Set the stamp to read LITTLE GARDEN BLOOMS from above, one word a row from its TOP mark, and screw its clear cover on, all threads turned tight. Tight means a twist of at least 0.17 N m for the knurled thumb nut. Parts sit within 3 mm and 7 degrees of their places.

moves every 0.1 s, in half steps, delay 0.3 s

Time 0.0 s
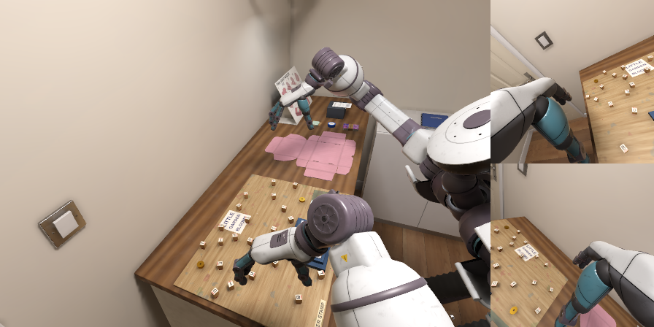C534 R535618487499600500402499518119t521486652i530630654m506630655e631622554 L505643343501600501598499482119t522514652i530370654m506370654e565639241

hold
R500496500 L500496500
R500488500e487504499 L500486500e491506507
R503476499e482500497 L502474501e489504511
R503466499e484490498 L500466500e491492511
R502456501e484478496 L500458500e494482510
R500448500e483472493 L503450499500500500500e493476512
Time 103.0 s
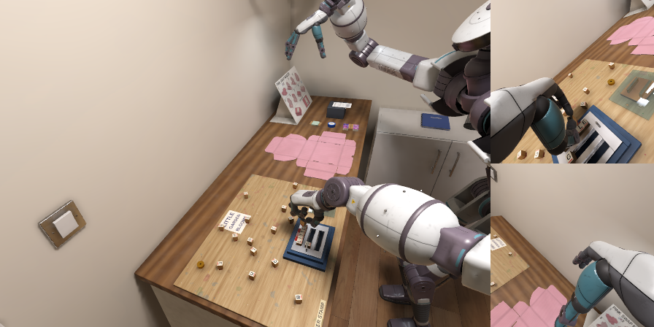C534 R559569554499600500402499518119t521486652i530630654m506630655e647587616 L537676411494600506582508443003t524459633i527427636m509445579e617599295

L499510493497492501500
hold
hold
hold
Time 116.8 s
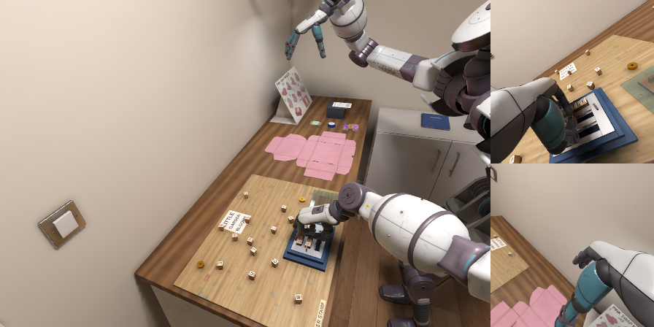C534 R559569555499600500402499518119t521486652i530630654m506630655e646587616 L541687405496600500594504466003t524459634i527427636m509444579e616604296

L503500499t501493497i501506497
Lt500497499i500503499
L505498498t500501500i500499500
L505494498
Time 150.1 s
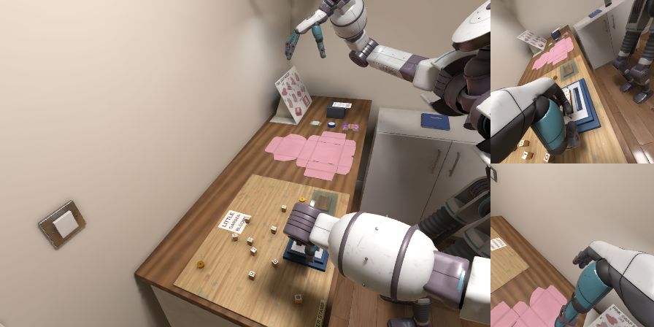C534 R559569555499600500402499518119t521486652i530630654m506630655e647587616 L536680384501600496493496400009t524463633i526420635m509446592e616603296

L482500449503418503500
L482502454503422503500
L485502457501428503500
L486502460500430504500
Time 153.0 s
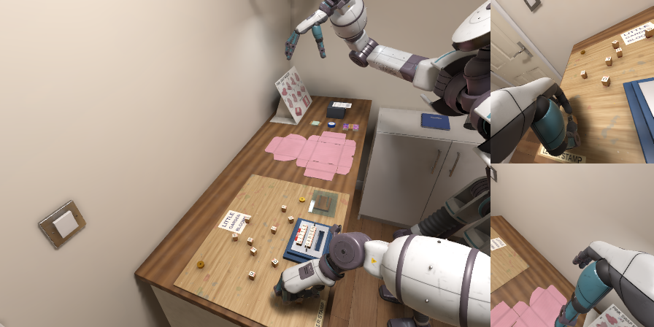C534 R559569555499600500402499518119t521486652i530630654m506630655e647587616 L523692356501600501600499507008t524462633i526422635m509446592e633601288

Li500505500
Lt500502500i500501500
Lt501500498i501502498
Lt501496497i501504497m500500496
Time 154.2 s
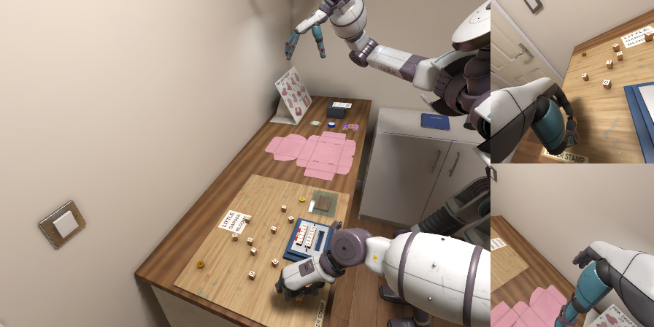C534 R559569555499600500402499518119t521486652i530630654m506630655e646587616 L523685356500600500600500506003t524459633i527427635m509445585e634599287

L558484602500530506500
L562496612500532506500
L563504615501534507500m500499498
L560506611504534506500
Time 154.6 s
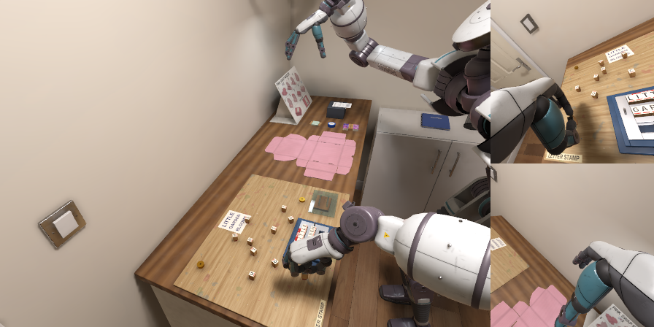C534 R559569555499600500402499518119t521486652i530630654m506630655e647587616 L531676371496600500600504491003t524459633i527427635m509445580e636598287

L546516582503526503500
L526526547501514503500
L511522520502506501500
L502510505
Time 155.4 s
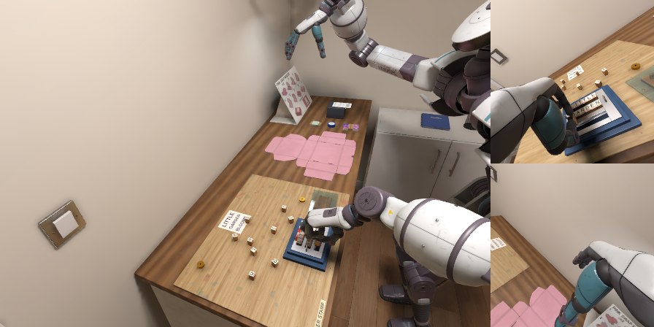C534 R559569555499600500402499518119t521486652i530630654m506630655e646587616 L545680396491600503594509466004t524459633i527427635m509444578e630602289

L501512498503500497500
L501516498
L501518498
L502518501
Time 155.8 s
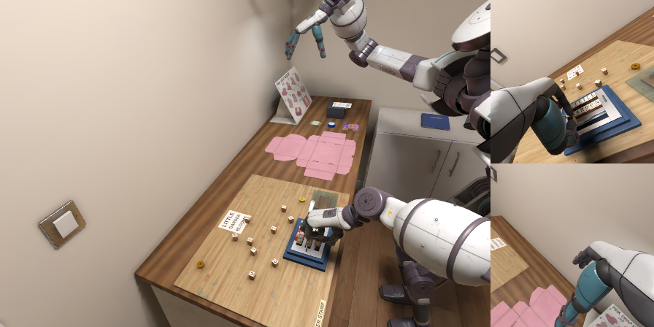C534 R559569555499600500402499518119t521486652i530630654m506630655e646587616 L545681397492600504594509466004t524459633i527427635m509444578e630601289

L499514502
L499510502
L500506500
L503504499497502497500
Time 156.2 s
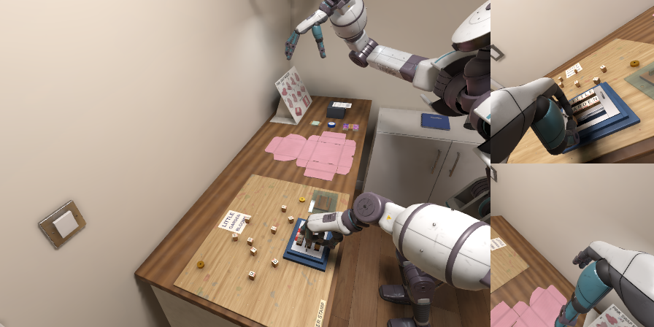C534 R559569555499600500402499518119t521486652i530630654m506630655e646587616 L545685396493600505594509466004t524459633i527427635m509444578e630602289

L503502499497502492500
L497502501495500487500
L496502500493498486500
L497502501495500491500
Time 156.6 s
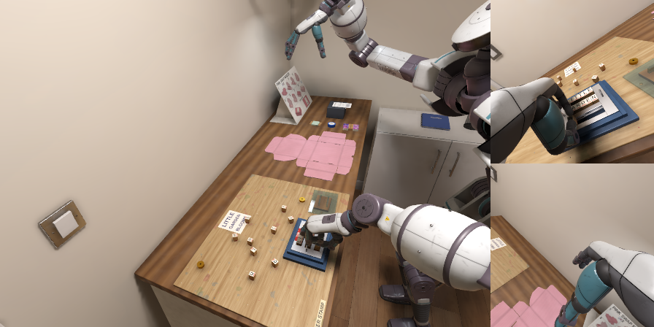C534 R559569555499600500402499518119t521486652i530630654m506630655e646587616 L545686396495600504594506465003t524459633i527427635m509444578e629603290

L498502499
L498502495502500501500
L499502493506500502500
L498502495
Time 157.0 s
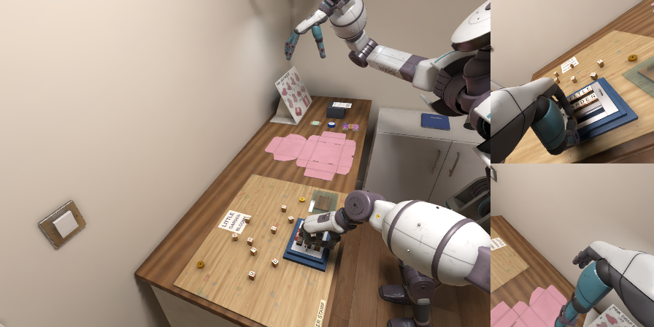C534 R559569555499600500402499518119t521486652i530630654m506630655e646587616 L545687396502600500594498465003t524459633i527427635m509444578e625603291

hold
hold
hold
Lt502494498i501505498
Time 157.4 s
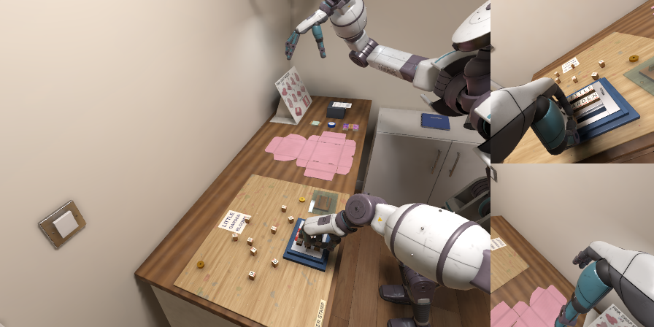C534 R559569555499600500402499518119t521486652i530630654m506630655e646587616 L544687395501600503594500465003t524459634i527427635m509444578e627603290

L503498499t500498499i500502499
L505498498t500501500i500499500
L506494496
L505482498t500502500i500499500
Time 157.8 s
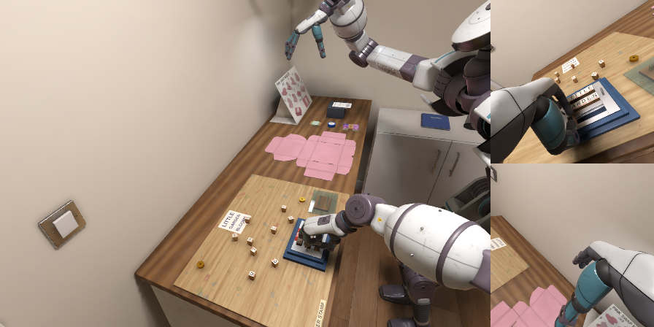C534 R559569555499600500402499518119t521486652i530630654m506630655e646587616 L544687395501600503594500465003t524459634i527427636m509444578e627603290

L494470500t500502500i500499499
L454470501500508500500t500504500i499497499m500501503
L408480503500516500500t500503500i499496500m500501507
L383492506500520500500t500501500m500499508
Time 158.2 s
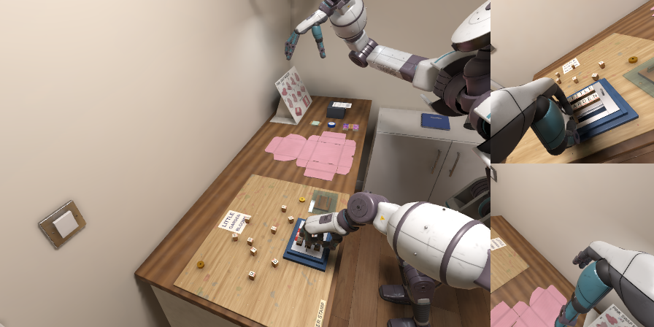C534 R559569555499600500402499518119t521486652i530630654m506630655e646587616 L545683395501600503594500465006t524461633i527425636m509444578e628602290

L377498506497522501500i500498500m500500508e429502536
L377500504497522501500m500500507
L379498505499522502500m500501506
L386512505499520502500
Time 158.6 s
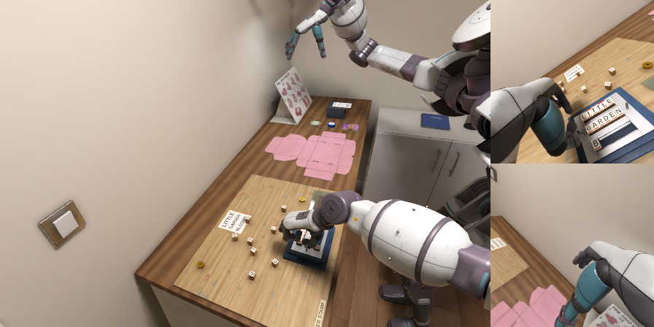C534 R559569555499600500402499518119t521486652i530630654m506630655e646587616 L522681396501600502588500452010t524463633i526421635m509445587e615603296

L397524503499518502500
L432534502499512502500e455512536
L470536500
L494522498
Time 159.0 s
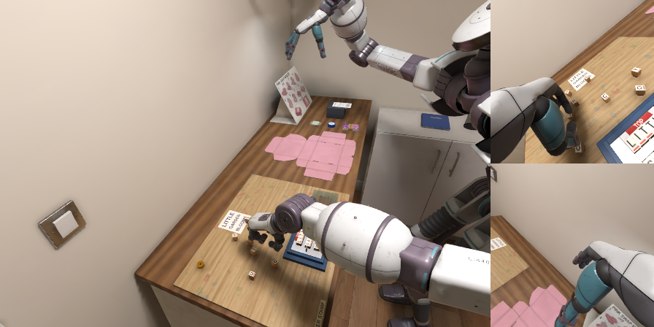C534 R559569555499600500402499518119t521486652i530630654m506630655e647587616 L497683396501600501579500439009t524463633i526421635m509446592e599606307

hold
hold
hold
hold
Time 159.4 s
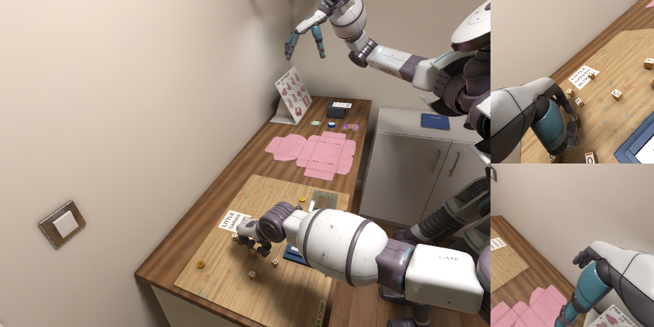C534 R559569555499600500402499518119t521486652i530630654m506630655e646587616 L493688396500600501578500438009t524463633i526421635m509446593e597607309

hold
hold
L499500502
hold
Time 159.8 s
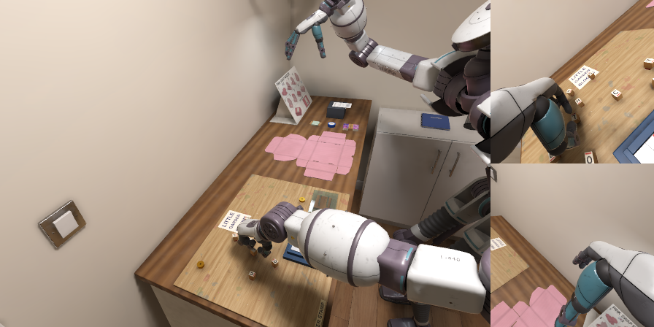C534 R559569555499600500402499518119t521486652i530630654m506630655e646587616 L493688396500600501578500438009t524463633i526421635m509446593e597607309

L500502500
hold
hold
L494510510500502500500t501501500
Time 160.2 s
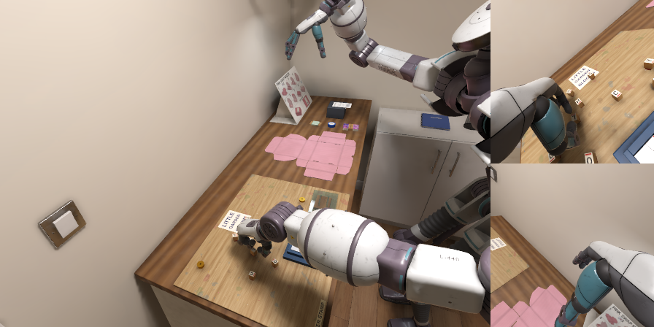C534 R559569555499600500402499518119t521486652i530630654m506630655e646587616 L493688396500600501578500438009t524463633i526421635m509446593e597607309

L488520519
L491522516
L496516505
L500508500
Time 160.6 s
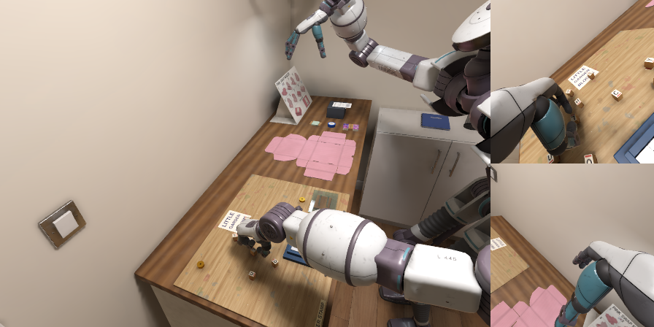C534 R559569555499600500402499518119t521486652i530630654m506630655e646587616 L492690398500600501578500437010t524463633i526421635m509446593e595609311

hold
hold
hold
Lt500498500i500502500
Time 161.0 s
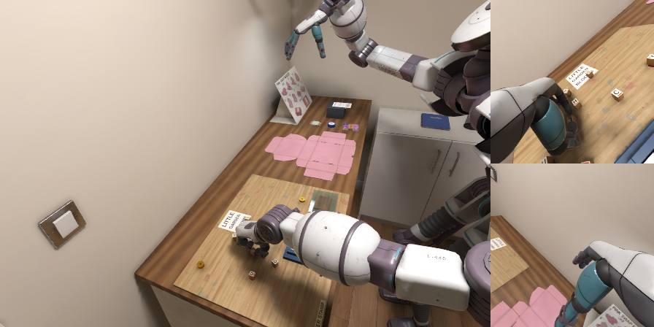C534 R559569555499600500402499518119t521486652i530630654m506630655e646587616 L491692399500600501578500437010t525463633i526421635m509446593e594609312

Lt499495500i500505500
hold
Lt500496500i501505500
Li500505500
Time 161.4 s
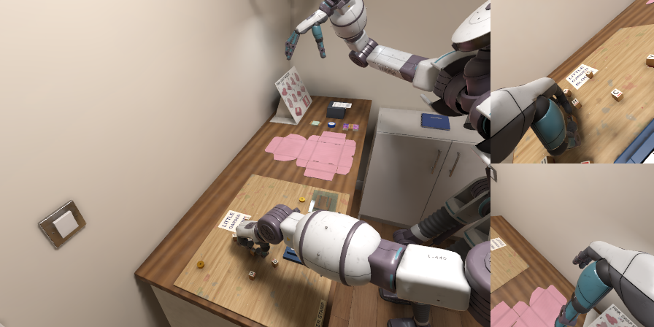C534 R559569555499600500402499518119t521486652i530630654m506630655e646587616 L491692399500600501578500437007t524462633i526422635m509446593e594609312

Lt500501499i500501499
L500498500t500499498i500502498m500500498
L500484500m500501496
L502464501500502500500t501496499i501504499
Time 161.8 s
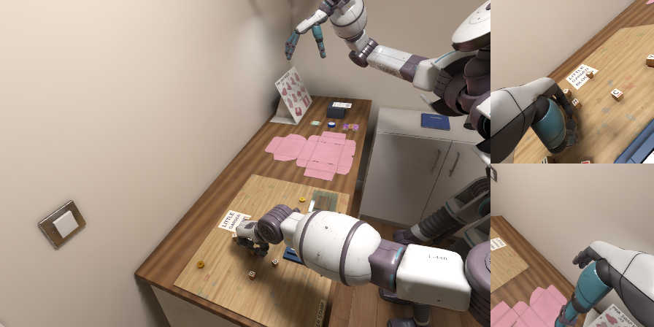C534 R559569555499600500402499518119t521486652i530630654m506630655e646587616 L491692399500600501578500437003t524459634i527426636m509446593e594609312

L509442499500512500500t501495499m500500496
L520432499499528497500i501505499m500500496
L532446500497546497500t501494498m500500496e505482493
L541468500498560495500t501493497i501506497m500500496e497490501
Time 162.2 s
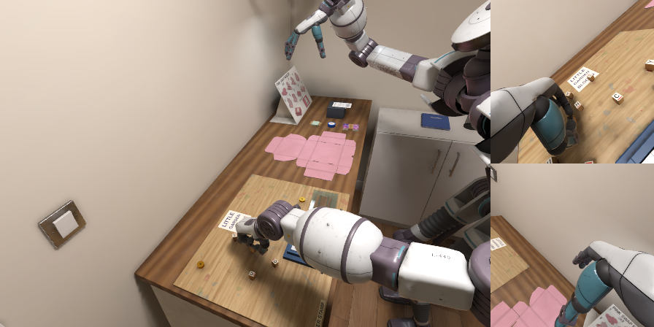C534 R559569555499600500402499518119t521486652i530630654m506630655e646587616 L492685399500600501575500434003t524460633i527427635m509446588e595607310

L548484500498572495500i501507497m500500496e493502506
L553492502498580495500t501492497m500500496e486510514
L558502502496586494500e478512521
L558500500494586493500m500499498e472508527
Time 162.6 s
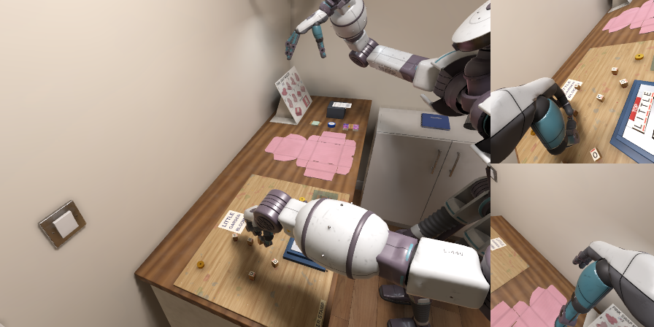C534 R559569555499600500402499518119t521486652i530630654m506630655e646587616 L500676399501600498542498409003t524459633i527427636m509446583e596605310

L559500503493586495500e468506530
L559500503493586495500i501508496m500499498e471504529
L559500503493586497500e471502529
L560502501493586497500e473500528
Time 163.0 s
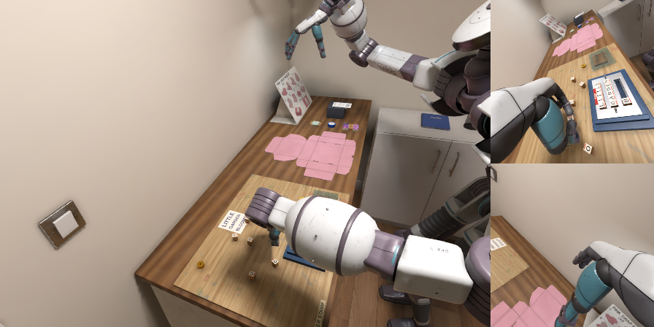C534 R559569555499600500402499518119t521486652i530630654m506630655e646587616 L513676399500600494480494402003t524459633i527427636m509445580e591607314

L562502502492586499500e474498526
L560500501494586500500e478496521
L561502499494586500500e485496515
L561500499493586501500e488496514
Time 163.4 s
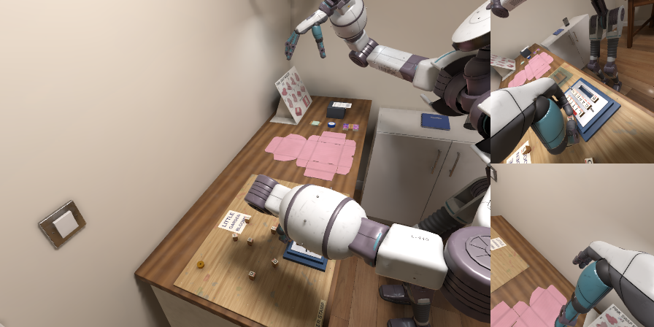C534 R559569555499600500402499518119t521486652i530630654m506630655e646587616 L526676399494599491425490434003t524459634i527427636m509445579e587607319

L561502499495586502500e492496510
L561508499495586502500e497500503
L552516500495574502500e497500501
L535524499497550501500
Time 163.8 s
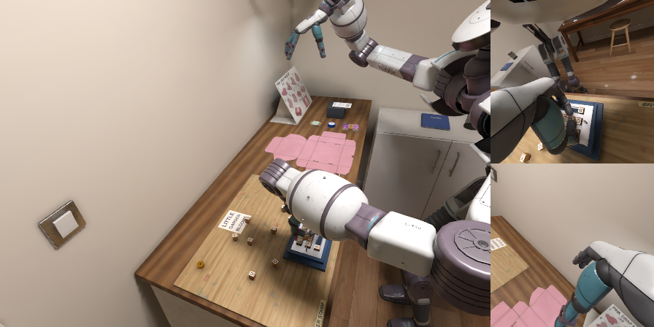C534 R559569555499600500402499518119t521486652i530630654m506630655e647587616 L539676400486599494401486493003t524459634i527427636m509445579e585606320

L520522499498528499500
hold
hold
L500500500500500500500
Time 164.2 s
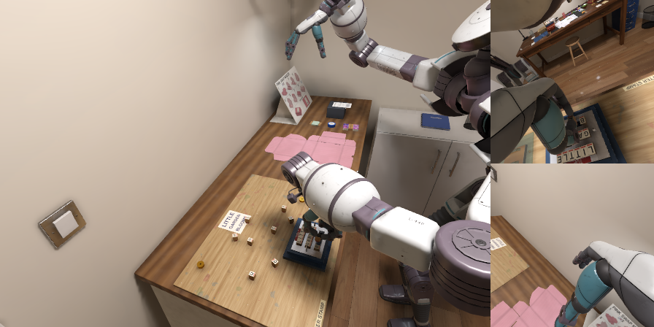C534 R559569555499600500402499518119t521486652i530630654m506630655e646587616 L547681400483599499407484533003t524459634i527427636m509445579e585607320

hold
L500504500497498503500
L499508502490498504500
L499514502488498504500
L498518504
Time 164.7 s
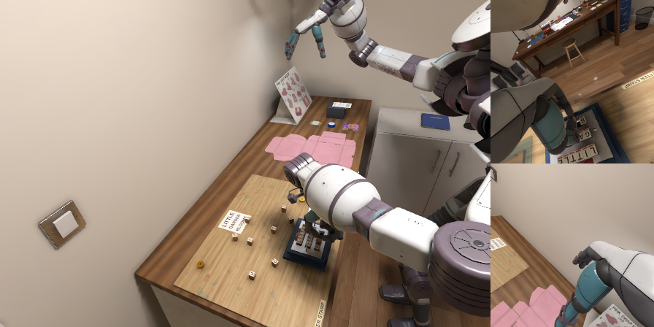C534 R559569555499600500402499518119t521486652i530630654m506630655e646587616 L547681400483599499407484533003t524459634i527427636m509445579e584607321

L499520502
L500516500
L501512498
L501508498
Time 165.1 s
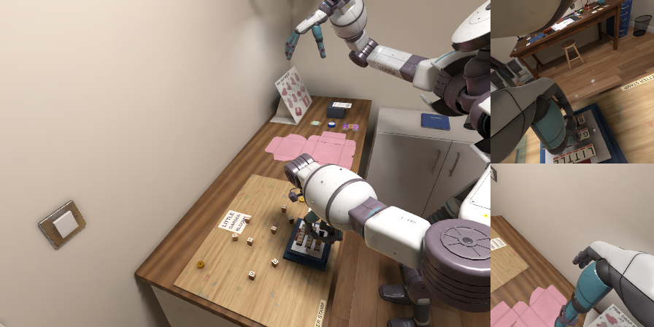C534 R559569555499600500402499518119t521486652i530630654m506630655e646587616 L547684400481598492407485533003t524459634i527427636m509445579e583609323

hold
L502502501498500495500
L502502501496500490500e488496514
L497502501493500486500
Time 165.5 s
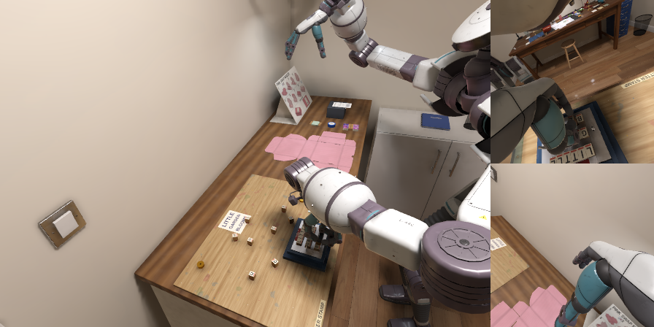C534 R559569555499600500402499518119t521486652i530630654m506630655e646587616 L547686400481598492407485533003t524459634i527427636m509445579e583609323

L496502500494500489500e480486522
hold
L499502497e497486501
L498504495504500502500
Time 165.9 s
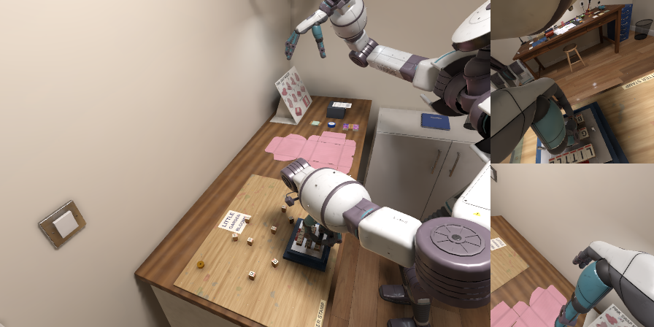C534 R559569555499600500402499518119t521486652i530630654m506630655e646587616 L547687400489599489406493534003t524459634i527427636m509445579e579608327

L496502494506500502500
hold
hold
L500500500
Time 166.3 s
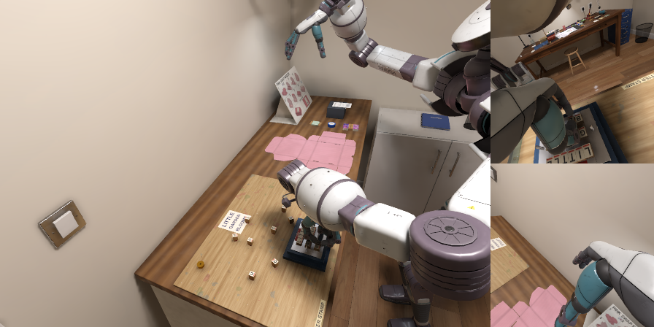C534 R559569555499600500402499518119t521486652i530630654m506630655e646587616 L547688399489599490406493533003t524459634i527427636m509445579e580606326

hold
hold
hold
hold
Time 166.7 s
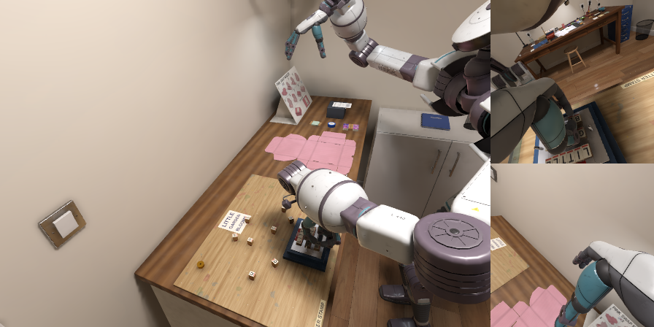C534 R559569555499600500402499518119t521486652i530630654m506630655e646587616 L547688399489599491406492533003t524459634i527427636m509445579e580606326

hold
Lt501496498i501504498
L503498499t500501500i500501500
Li500499500
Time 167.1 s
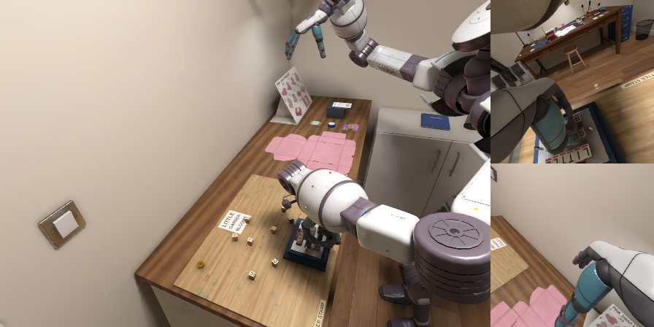C534 R559569555499600500402499518119t521486652i530630654m506630655e646587616 L547688399489599491406492533003t524459634i527427636m509445579e580606326

Lt500501500
Lt500501500i500498500
Lt500502500i500498500
Lt500505500i499494500m500500502
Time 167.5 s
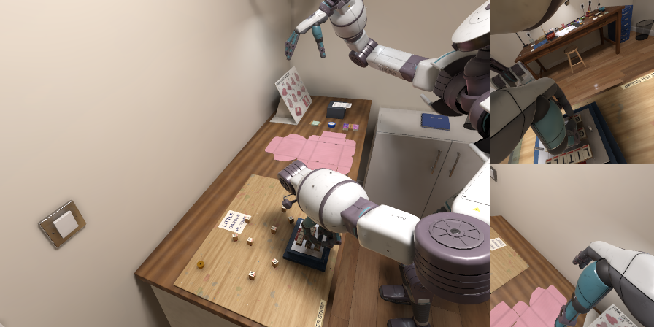C534 R559569555499600500402499518119t521486652i530630654m506630655e646587616 L547687399489599491406492533004t524460634i527427636m509445579e580606325

Lt500503500m500501507
Lt500501500m500500507
Lm500500507
Lm499500507
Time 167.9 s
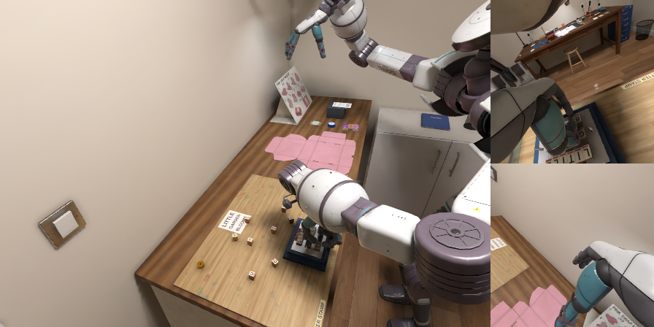C534 R559569555499600500402499518119t521486652i530630654m506630655e646587616 L547687399489599491406492533009t524463634i526423636m509445580e580606325

L501498498t500499499m499500506
L501488498m500500505
L500472500
L490466498500480500500
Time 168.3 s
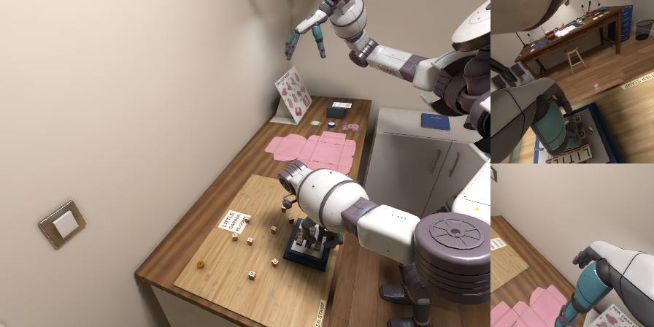C534 R559569555499600500402499518119t521486652i530630654m506630655e646587616 L547687399489599491406492533010t524463634i526420636m509446589e580606325

L473472491503446499500e510490487
L460486486505422498500e517496481
L457496483506414496500e524502473
L456500480505414498500e527504470
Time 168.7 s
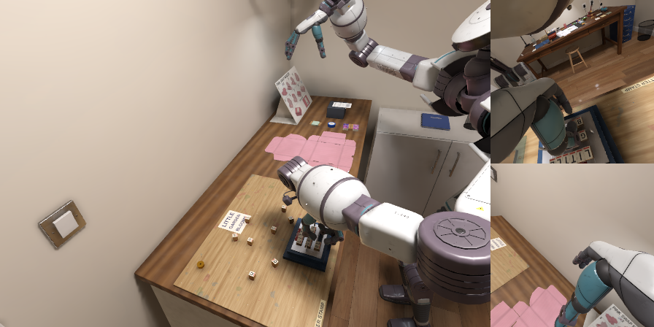C534 R559569555499600500402499518119t521486652i530630654m506630655e646587616 L546682398490599490403492522010t524463633i526420636m509446593e582604324

L457502483506414500500e531504465
L457500484506414500500e537502461
L459500483506414500500e543502459
L457500483507414503500e549502455
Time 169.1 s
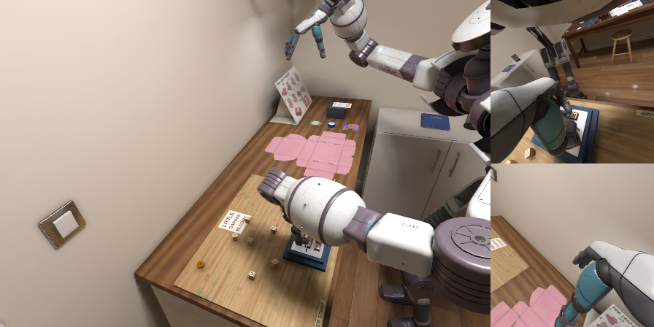C534 R559569555499600500402499518119t521486652i530630654m506630655e646587616 L536680394499599489409494460010t524463633i526420636m509446593e587605318

L458502481507412505500e555498451
L458502481507412505500e556494452
L459498483506414507500e558492454
L459502483504414506500e556492458
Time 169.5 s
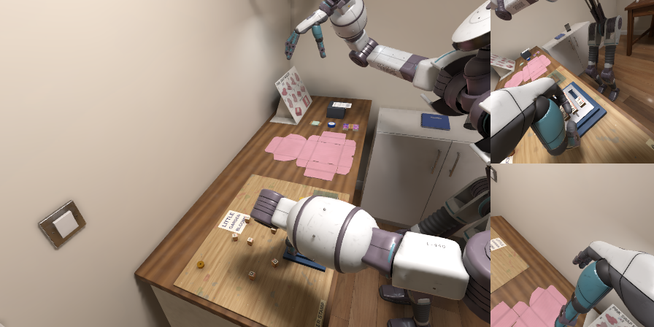C534 R559569555499600500402499518119t521486652i530630654m506630655e647587616 L527680391505600493452496413010t524463633i526420636m509446593e596605309

L459504483503414508500e555490460
L461508484503418508500e545490469
L467512486503426508500
L469516487501432507500
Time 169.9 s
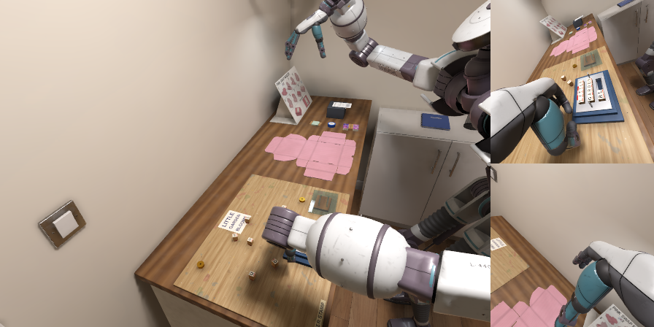C534 R559569555499600500402499518119t521486652i530630654m506630655e647587616 L518681387505600498515497401010t524463633i526420636m509446593e607603301

L480528492501450507500
L486534497500470504500
L494526500500486504500
hold
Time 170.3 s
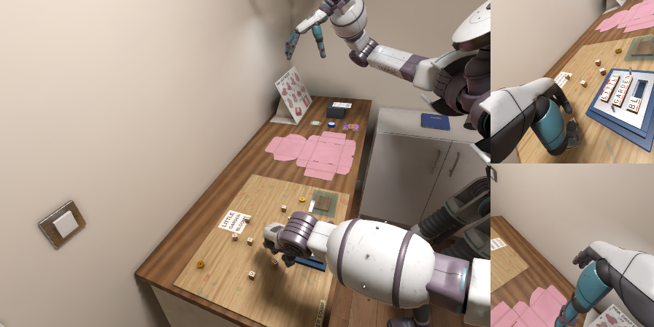C534 R559569555499600500402499518119t521486652i530630654m506630655e647587616 L511684384502600501563499423010t524463633i526420636m509446593e612602298

hold
hold
hold
L494512510498500499500t500501500i500500499
